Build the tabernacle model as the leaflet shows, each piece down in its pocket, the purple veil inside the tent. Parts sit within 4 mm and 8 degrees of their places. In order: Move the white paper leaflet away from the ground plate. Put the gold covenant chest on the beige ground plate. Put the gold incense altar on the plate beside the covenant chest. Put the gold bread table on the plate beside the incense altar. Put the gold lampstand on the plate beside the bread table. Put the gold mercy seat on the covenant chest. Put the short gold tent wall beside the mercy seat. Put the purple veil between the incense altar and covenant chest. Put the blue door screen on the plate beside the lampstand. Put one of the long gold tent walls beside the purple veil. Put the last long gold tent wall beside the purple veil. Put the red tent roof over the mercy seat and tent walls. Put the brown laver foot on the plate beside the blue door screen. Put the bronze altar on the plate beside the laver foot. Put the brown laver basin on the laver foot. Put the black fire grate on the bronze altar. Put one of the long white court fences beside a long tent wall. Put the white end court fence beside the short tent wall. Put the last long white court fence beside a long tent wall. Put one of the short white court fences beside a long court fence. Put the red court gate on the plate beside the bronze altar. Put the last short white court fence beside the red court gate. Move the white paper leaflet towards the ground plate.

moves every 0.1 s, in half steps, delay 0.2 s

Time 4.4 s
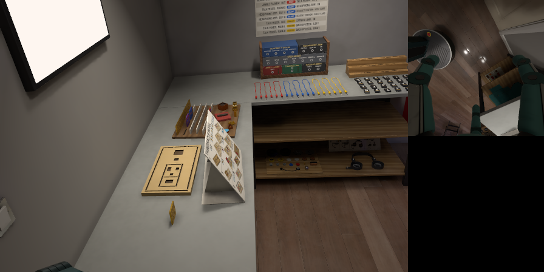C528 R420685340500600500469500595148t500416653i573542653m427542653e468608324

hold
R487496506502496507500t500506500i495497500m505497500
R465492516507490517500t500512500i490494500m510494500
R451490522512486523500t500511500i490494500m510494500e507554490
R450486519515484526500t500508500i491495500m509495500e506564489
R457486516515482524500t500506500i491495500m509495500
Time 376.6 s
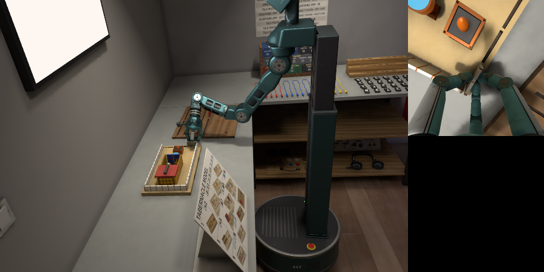C528 R454736665481598492510510599012t500482652i511506652m489506651e527699667

Ri501501501
hold
hold
hold
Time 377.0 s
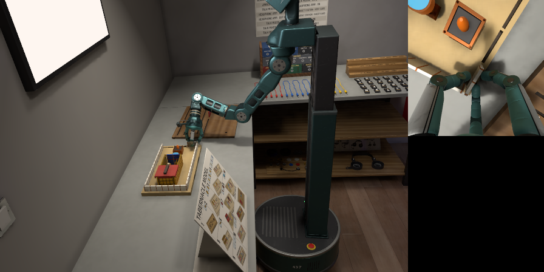C528 R454736665481598492510510599023t500480652i518510652m483510652e527699667

R500494500
R500486500
R500478500
R501474502
R501470502501502497500
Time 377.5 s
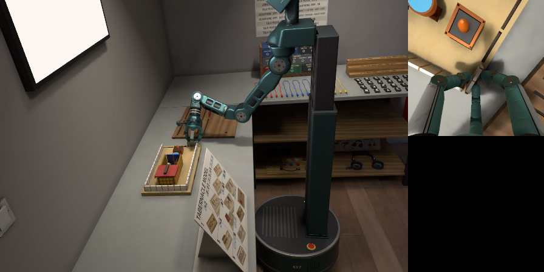C528 R454734665481598492510510599023t500480652i517510653m483510652e527699667

R502468508501506497500
R508462534500520496500
R513458565501536493500
R518462584502546490500
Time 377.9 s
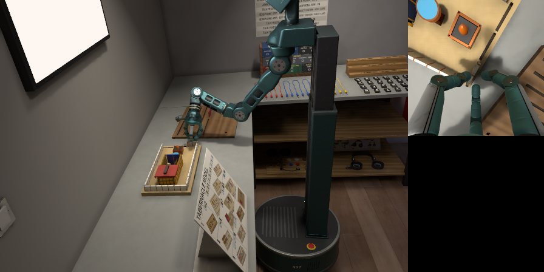C528 R454728667482598494514509599023t500480652i517510653m483510652e525697668

R524470595502550490500
R526480601503552492500
R526486601504552494500
R524490601505552496500
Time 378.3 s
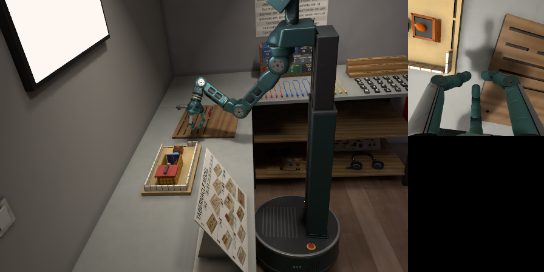C528 R459720686487599500547506588023t500480652i517510653m483510652e526696675

R525494603505552496500
R527500602503552496500
R527504602504550498500
R527506602505548497500
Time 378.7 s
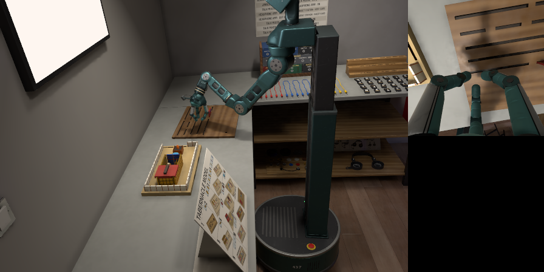C528 R464718708492600506577502563023t500480652i517510653m483510652e529695682

R527508602505548497500
R527512602506548499500
R526514601507546501500
R526516601507544501500
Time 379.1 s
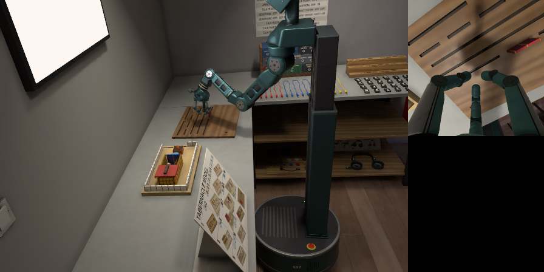C528 R471720731497599510595499531023t500480652i517510653m483510652e531693690

R525518599507542501500
R523520589507536501500
R520520575505530502500
R513518551504522500500
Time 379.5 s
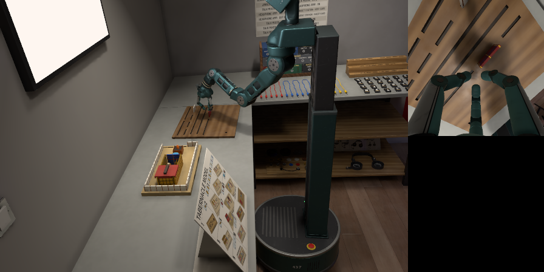C528 R476724753501599514600499498023t500480652i517510653m483510652e534690697

R507512532504514500500
R502506514
R500504504
R500502500500500500500
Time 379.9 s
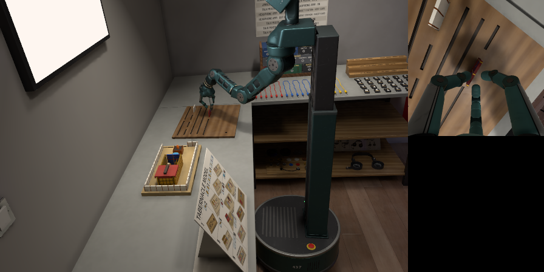C528 R479727763503599517599499484023t500480652i517510653m483510652e534687701

hold
hold
R499500498
hold
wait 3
